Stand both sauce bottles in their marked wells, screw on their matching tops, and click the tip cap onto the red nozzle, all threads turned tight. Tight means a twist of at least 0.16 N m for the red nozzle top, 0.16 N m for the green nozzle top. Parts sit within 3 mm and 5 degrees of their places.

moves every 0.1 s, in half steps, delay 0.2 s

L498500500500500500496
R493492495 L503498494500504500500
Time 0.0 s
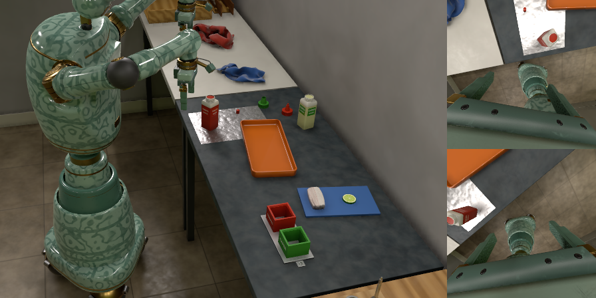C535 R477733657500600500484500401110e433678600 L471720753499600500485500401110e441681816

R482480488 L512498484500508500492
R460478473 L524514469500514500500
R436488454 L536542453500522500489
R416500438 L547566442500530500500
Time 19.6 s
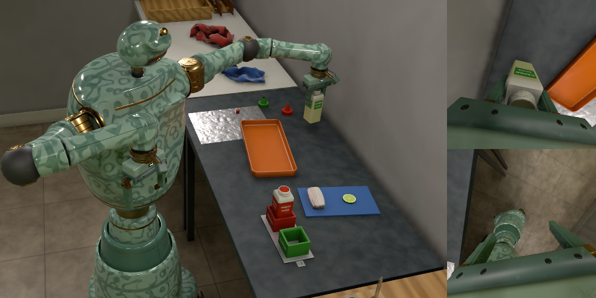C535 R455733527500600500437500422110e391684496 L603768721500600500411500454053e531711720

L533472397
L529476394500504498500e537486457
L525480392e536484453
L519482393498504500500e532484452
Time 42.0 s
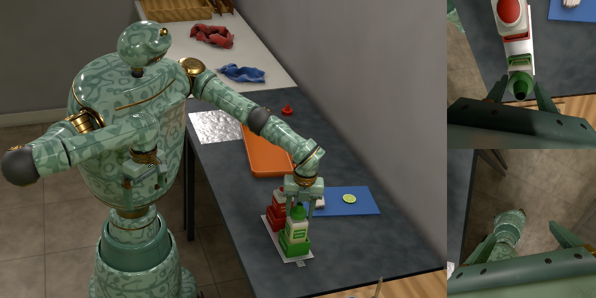C535 R455733527500600500437500422110e391684496 L565765550500600500600500492055e537725615

L500498500500424500500
L500500502500404500500
L500498502500394500500
L500498500500392500500
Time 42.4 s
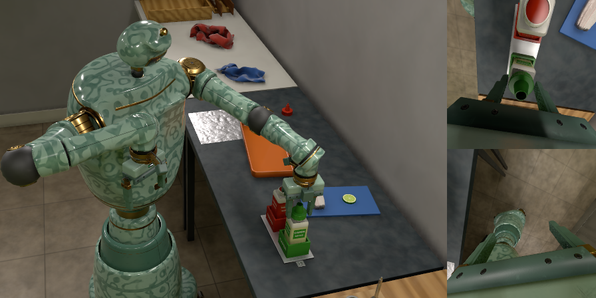C535 R455733527500600500437500422110e391684496 L565765550500600500595500532055e538724615

L500498500500392500500
L498498502500392500500
L498498502500392500500
L500498500500392500500
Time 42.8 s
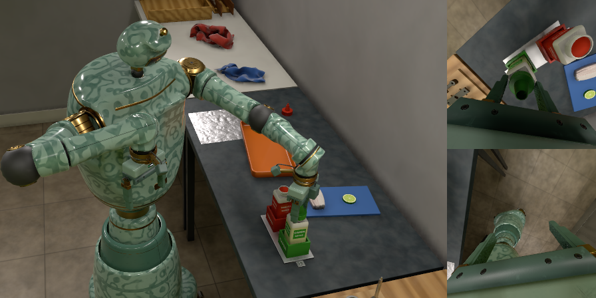C535 R455733527500600500437500422110e391684496 L565765550500600500544500590055e538723616

L500500500500392502500
L498500500500392502500
L500498502500392500500
L500496502500392500500
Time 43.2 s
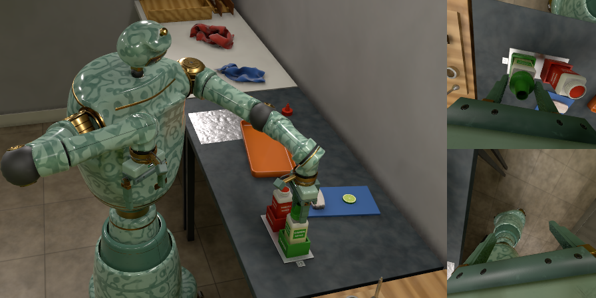C535 R455733527500600500437500422110e391684496 L565765550499600500468500595055e539721616

L498498500500394500500e505486505
L500498500500392500500
L500498500500392500500
L498498502500394502500
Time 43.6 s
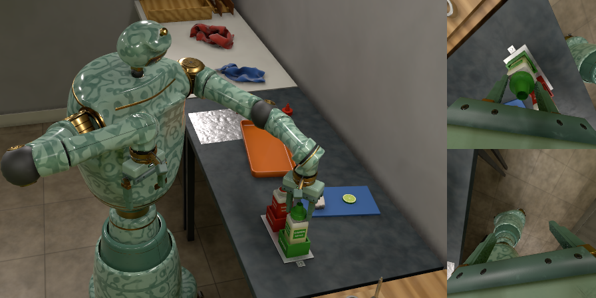C535 R455733527500600500437500422110e391684496 L565765550500600500407500536055e540718617

L498500502500394502500
L500498500500392500500
L500498500500390500500
L498498500500392500500
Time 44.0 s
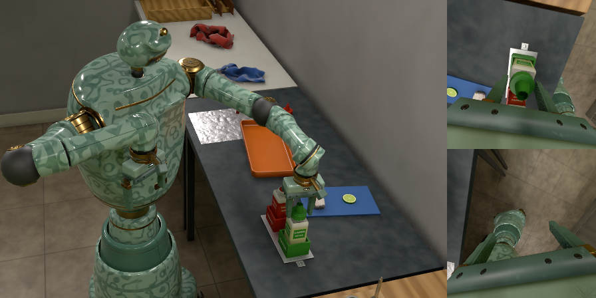C535 R455733527500600500437500422110e391684496 L565765550500600500405500469055e541717617

L498498502498394500500
L500498502498392500500
L500498502500392502500e502480500
L500498500500396502500
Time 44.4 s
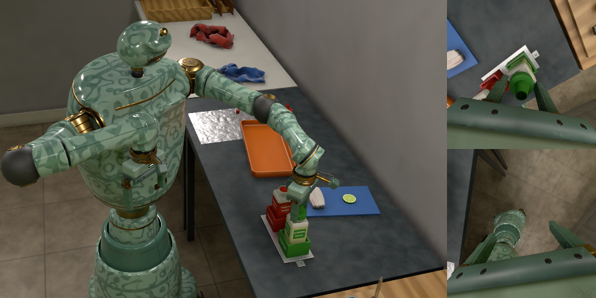C535 R455733527500600500437500422110e391684496 L565765550500600500454500411055e541715618

L500496500500412500500
L498498500500434500486
L500498502500462500500
L498500500500490500500
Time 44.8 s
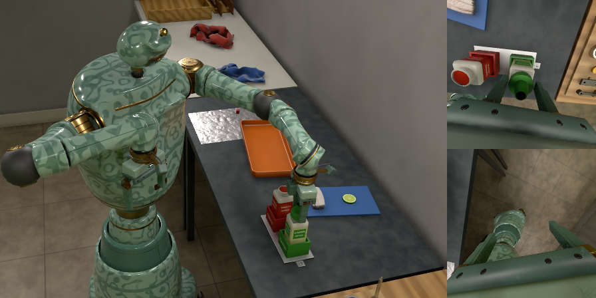C535 R455733527500600500437500422110e391684496 L565765550500600500521500402055e541711618

L500500500500522500500
L500500500500550500500
L498500502500576500500
L498500502500596500500
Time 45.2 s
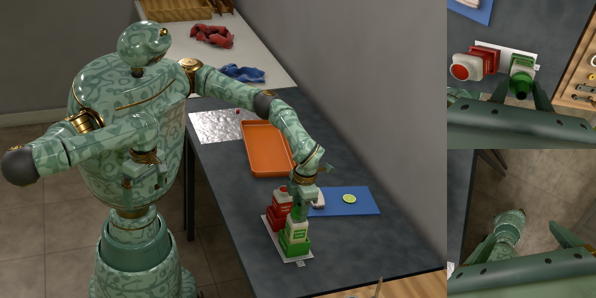C535 R455733527500600500437500422110e391684496 L565765550500600500521500402046e541711618

L500500502500606500500
L500500502500608500500
L500500502500608498500
L500500502500608498500
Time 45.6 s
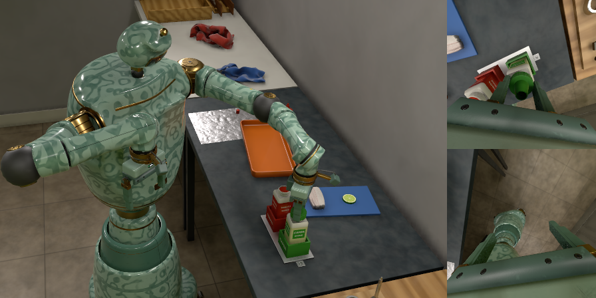C535 R455733527500600500437500422110e391684496 L565765550499600500454499411046e541714618

L500500502500608498500
L500500502500608498500
L500500502502606498500
L502502502502608498500
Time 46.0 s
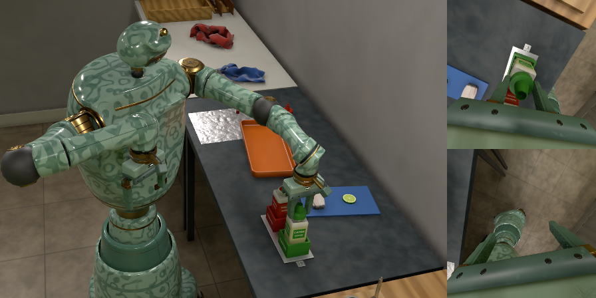C535 R455733527500600500437500422110e391684496 L565765550499600499405499470046e541717618

L502502502500608498500
L502502502500608498500e498504500
L502502502500608498500
L502502502500608498500
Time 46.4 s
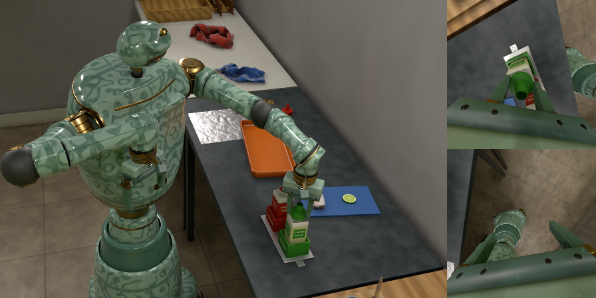C535 R455733527500600500437500422110e391684496 L565765550499600500411499545046e540719617

L502502502500608498500
L502502500498608498500
L500502500498608498500
L500502500498608498500
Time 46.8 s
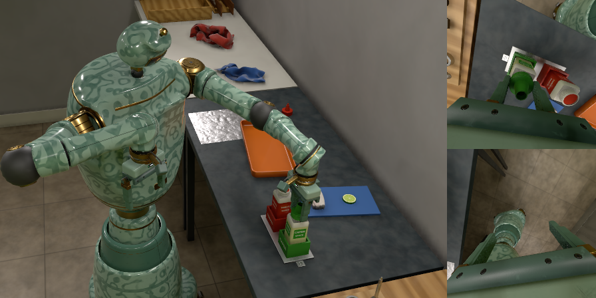C535 R455733527500600500437500422110e391684496 L565765550499600500469499595046e539720616

L500502500498608498500
L500502500498608498500
L500502500498608498500
L500502500500604498500
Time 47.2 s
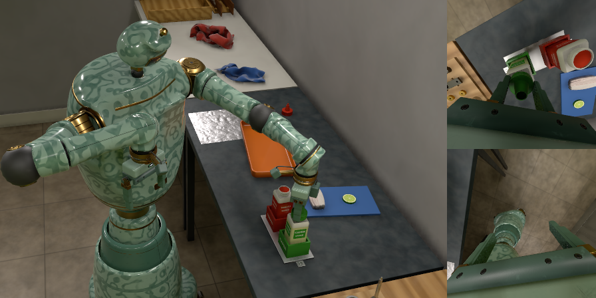C535 R455733527500600500437500422110e391684496 L565765550499600500544500590046e539722616

L500502500500588498500
L500502500500566500500
L500502500500538500500
hold
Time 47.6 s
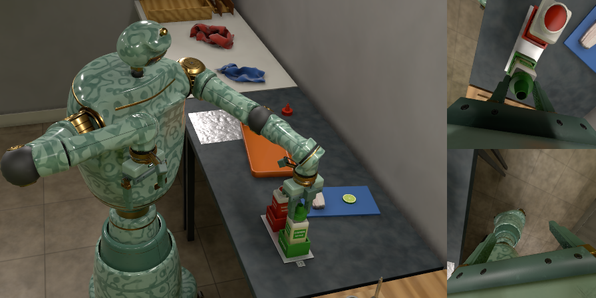C535 R455733527500600500437500422110e391684496 L565765550500600500591500541046e538724615

hold
hold
L500500500500500500500
hold
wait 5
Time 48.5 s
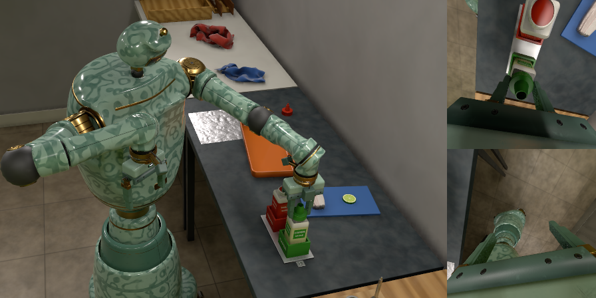C535 R455733527500600500437500422110e391684496 L565765550499600500595501531046e538724615

hold
L500500500500500500510
L500502500500500500509
hold
L498500500500496498500
L498498500500476498500
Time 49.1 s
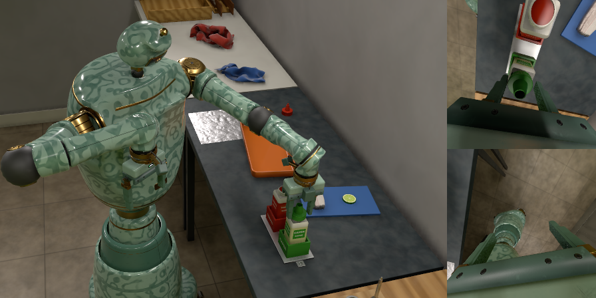C535 R455733527500600500437500422110e391684496 L565765550499600500595501531055e538724615

L498498500500450500500
L500498502500422502500
L500500502500404500500
L500500502500396500500
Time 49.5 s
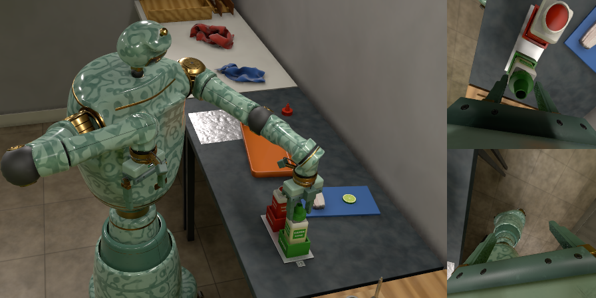C535 R455733527500600500437500422110e391684496 L565765550500600500585500553055e538724615

L500498500500392500500
L500498500500392502500
L498498500500392500500
L498498502500392500500
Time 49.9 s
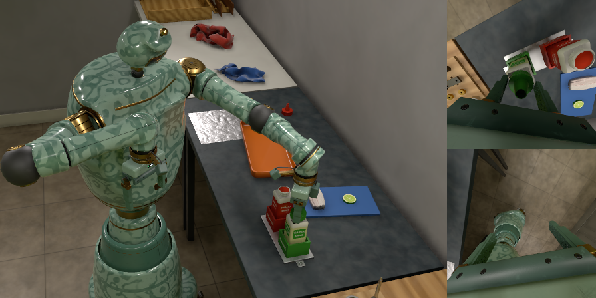C535 R455733527500600500437500422110e391684496 L565765550500600500525500597055e539723616

L500498502500392500500
L500500500500392502500
L500500500500392502500
L498498500500394500500
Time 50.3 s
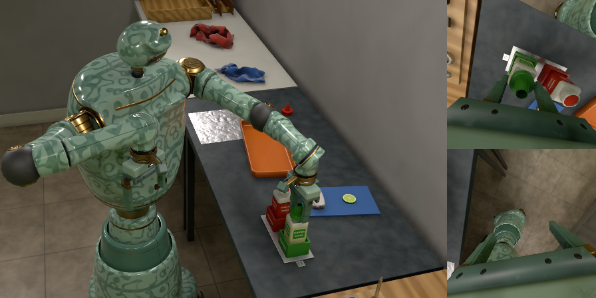C535 R455733527500600500437500422110e391684496 L565765550500600500450500586055e539722617

L498498500500394500500
L500498502500392500500
L500498502500392502500
L498498502500394502500e504482503
